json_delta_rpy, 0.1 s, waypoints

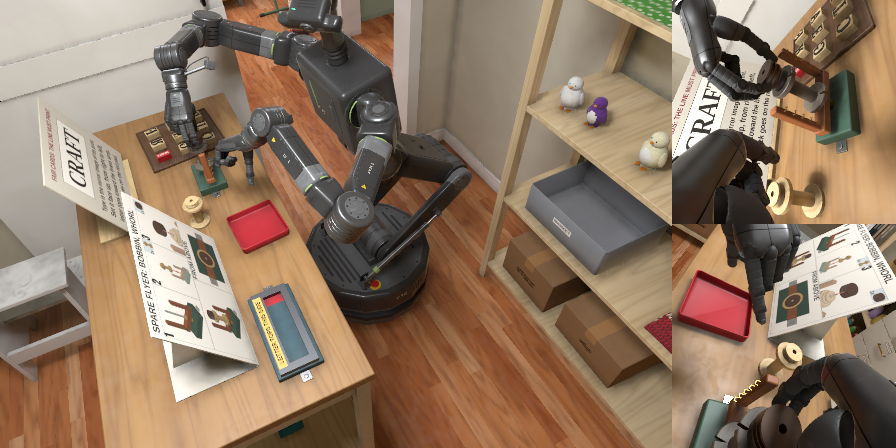R 497 -96 992, 0 -1 -100, 40 92 -1, 35, tips 16 22 124, 24 72 125, 6 72 125, -10 43 56, -22 42 51. L 452 96 975, 36 7 -93, -43 90 -10, 72, tips 15 12 123, 15 -106 124, 6 -44 74, -10 -40 66, -21 -39 60. Base. Camera 631 1116 1852, -27 -60 -75, -87 49 -8

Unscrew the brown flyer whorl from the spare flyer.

{"right": {"position": {"x": 1.4, "y": -0.1, "z": -0.2}, "rotation": {"roll": 0.4, "pitch": 0.4, "yaw": 39.5}, "grip": 0.22, "thumb": {"thumb_x": 1.4, "thumb_y": 34.8, "thumb_z": -12.0}, "index": {"index_x": -2.1, "index_y": -17.1, "index_z": -4.0}, "middle": {"middle_x": -0.2, "middle_y": -15.9, "middle_z": -4.9}, "ring": {"ring_x": -0.1, "ring_y": 0.3, "ring_z": -0.2}, "little": {"little_x": 0.6, "little_y": -0.7, "little_z": 0.2}}, "left": {"position": {"x": 0.2, "y": -0.2, "z": 0.4}, "rotation": {"roll": -0.4, "pitch": 0.1, "yaw": 0.2}, "grip": 0.74, "thumb": {"thumb_x": -0.1, "thumb_y": -0.4, "thumb_z": 0.1}, "index": {"index_x": 0.2, "index_y": -0.1, "index_z": 0.4}, "middle": {"middle_x": 0.0, "middle_y": -0.3, "middle_z": -0.6}, "ring": {"ring_x": -0.1, "ring_y": -0.6, "ring_z": -0.6}, "little": {"little_x": 0.8, "little_y": -0.1, "little_z": -0.5}}, "base": {"forward": -0.2, "left": -0.3, "turn_left": 0.0}}
